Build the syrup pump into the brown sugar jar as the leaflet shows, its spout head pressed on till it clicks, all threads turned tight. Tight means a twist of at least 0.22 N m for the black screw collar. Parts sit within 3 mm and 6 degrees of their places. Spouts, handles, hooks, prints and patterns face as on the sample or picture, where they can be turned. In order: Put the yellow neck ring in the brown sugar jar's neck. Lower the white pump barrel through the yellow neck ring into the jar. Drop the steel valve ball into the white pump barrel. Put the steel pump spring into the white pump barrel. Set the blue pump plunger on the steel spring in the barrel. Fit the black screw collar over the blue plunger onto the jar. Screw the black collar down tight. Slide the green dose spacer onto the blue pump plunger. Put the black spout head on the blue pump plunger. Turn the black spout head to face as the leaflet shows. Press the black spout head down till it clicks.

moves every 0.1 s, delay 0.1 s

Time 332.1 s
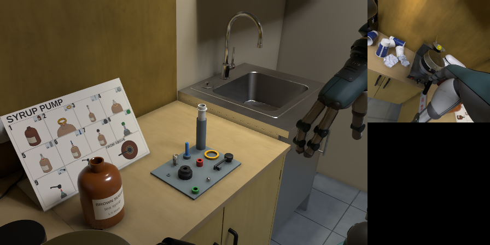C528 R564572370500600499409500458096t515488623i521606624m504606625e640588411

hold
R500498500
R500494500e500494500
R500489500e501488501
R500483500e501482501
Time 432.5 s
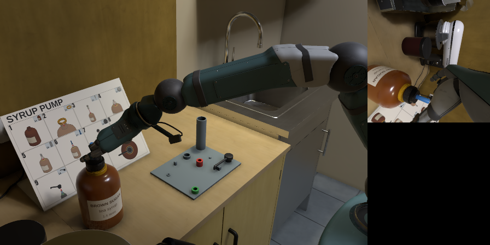C528 R452610425455567559426509434071t515488623i516605623m506544576e582552407

R502500501t500514501i500484502
R508502502t500512501i500481502
R517506503500501500500t500512501i499484501
R529511506500502500500t500506499i499488500
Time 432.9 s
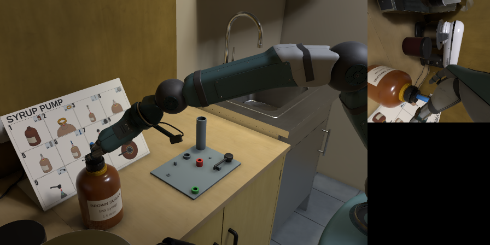C528 R454611425455567559426509434056t515497625i516592625m506544574e583551407

R539517510499503500500t500506499i500488500
R544522513499504500500t500509500i500488500
R545524515499504500500t500511500i500495500
R544526518499505500500t500510500i500495500
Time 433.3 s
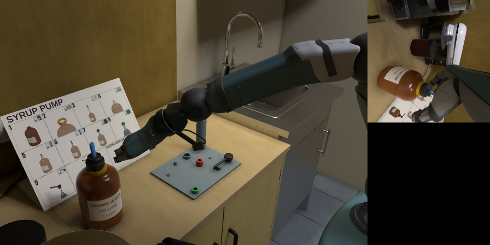C528 R469618429457567560423508436038t515507625i515576626m506544574e594546407

R543527519499506500500t500509500i500496500
R542529520498507500500t500509500
R541530520498507500500t500504499i500493499m500500499
R541530520498508500500i500499500m501500500
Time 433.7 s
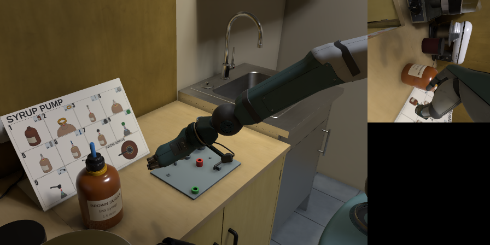C528 R487629436461568562418506443024t515519625i515572626m506544574e604543407

R541531519497508501500t500506499i500494499
R540532518497508501500t500501500i500502500m500500501
R536533517497508501500t500501500
R528534516498507501500
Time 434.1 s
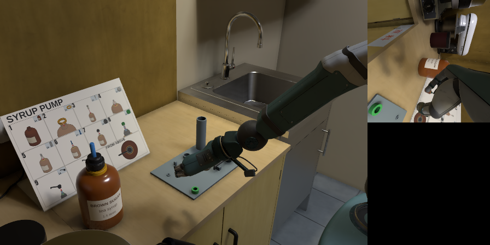C528 R505642443467570564412502452017t515523624i515567625m507543574e608542408

R517531514499506501500
R507524511
R501515508500502499500
R499507504
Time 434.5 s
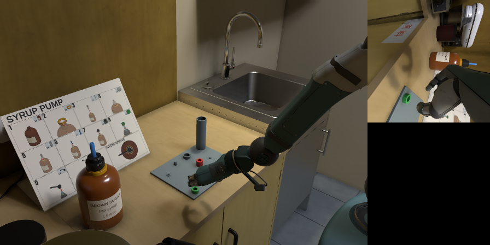C528 R513656448471571565408500460019t515523624i516571625m506543575e601544412

hold
hold
R499506503
R498512506500501500500
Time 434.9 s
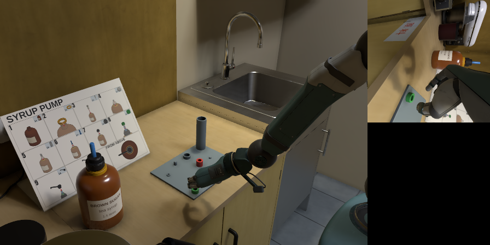C528 R513657449472571565408500460019t515523624i516571625m506543575e599545413

R496519508500502500500
R496521509t500504500i500496500
R497518508500501500500
R498512505500501500500i500496500
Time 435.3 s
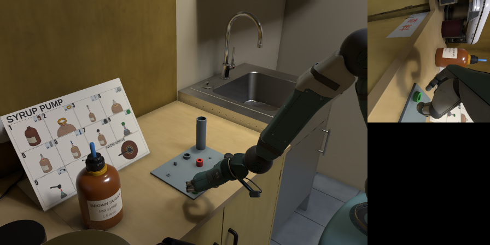C528 R512664452473571565408500462018t515523624i516570625m506543575e592547416

R499505502t500503500i500496500
R500501501i500496500
Rt500503500i500496500
Rt499500500i499500500
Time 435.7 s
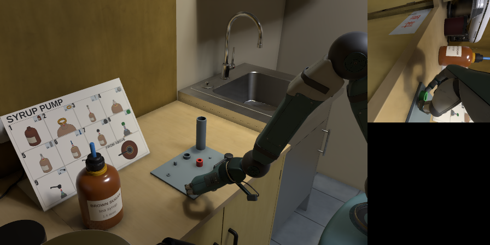C528 R511667453474571566407500463011t516527624i516565626m506543575e589549417

Rt500502500i500497499m500500499
Rt501506499i501493498m500500497
R500499500t500504499i500496499
R500494500t500505499i500496499m500500497
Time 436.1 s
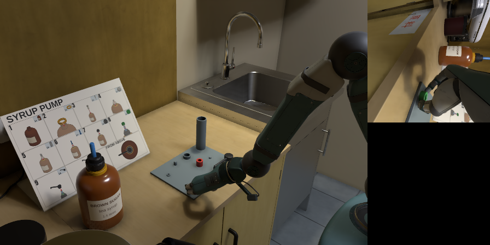C528 R511667453474571566407500463010t515528624i516563625m506544573e589549417

R499487500m500500497
R493476497500499500500m500500497
R485468494500498500500i501495499m500500497
R475463491500496500500m500500497
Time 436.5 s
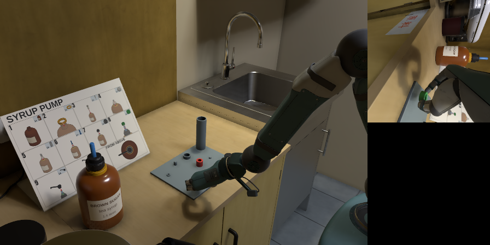C528 R509660453473571565408500462010t515528624i515563625m506544569e596546414

R468461488500495500500t501506499m500500497
R465460486500495500500
R465460485500495500500
R466460484500495501500i501494499m500501499
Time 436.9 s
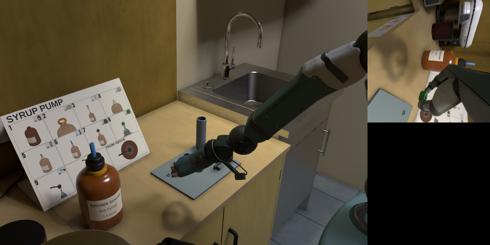C528 R496643448469571563410501456010t515528624i516563625m506544566e600544411

R466460484500495501500t501507498i501493498
R467460484500496500500t501508498i501492498m500501498
R467460485500496500500
R466461485500496500500t501509498i501491498
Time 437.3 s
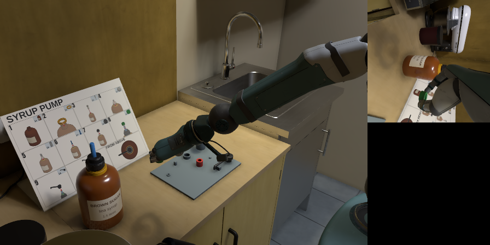C528 R481626442465571561414500450010t515529624i516563625m506545564e599545409

R464462485500496500500t501510497i501490497m500500499
R461464484500496501500t501511497
R459468484500496501500
R456472484500496501500
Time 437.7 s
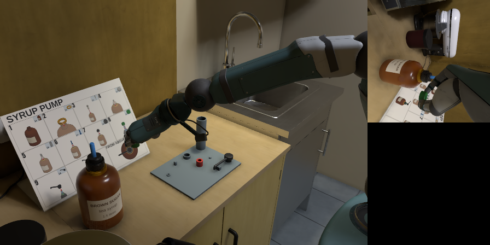C528 R465610436461571559417500445010t516529624i515562625m506545563e590548409

R455478485500497500500
R459487487500497501500
R466495490500498501500
R480502494
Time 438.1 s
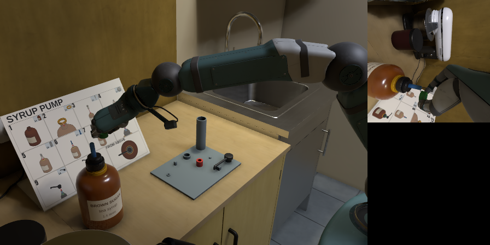C528 R447603431459571557419500441010t516529624i515563625m506545563e577555409

R491507497500499501500
hold
R500502499
hold
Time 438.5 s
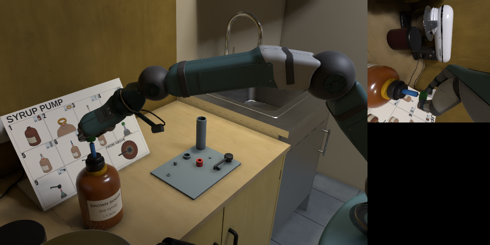C528 R443604430458571557420500440010t516529624i515563625m506545563e574557409

hold
R500503500501499499500
R501506500503498498500
R500507500
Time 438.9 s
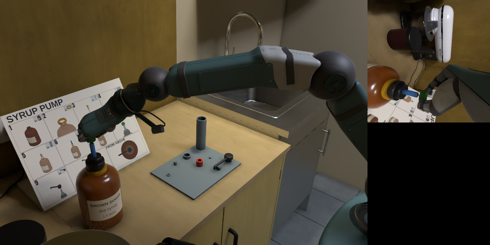C528 R443605429458570557420501440010t516529624i515563625m506545563e574557409

R500507500
hold
hold
hold
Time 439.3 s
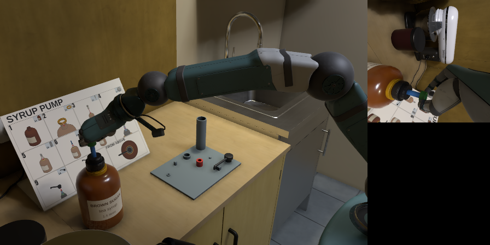C528 R443608429458570558421503439010t516529624i515563625m506545563e574557409

R501505500
R501511500501499500500
R501516500501499499500
R500518500501499498500
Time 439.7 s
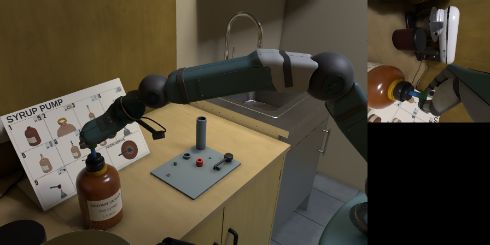C528 R444610429458570558421503438010t516529624i515563625m506545563e574557409

R500515500
R500510500
R501505500
hold
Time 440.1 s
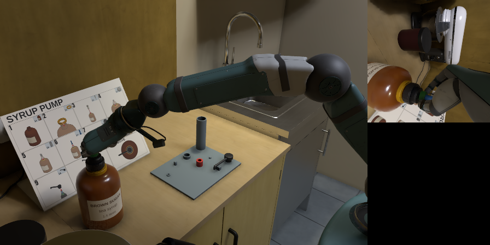C528 R444616429458570558422505438010t516529624i515563625m506545563e572558409

hold
Rt500508498i501492498
R500499500t500503499i500497499
Rt500499500i500501500
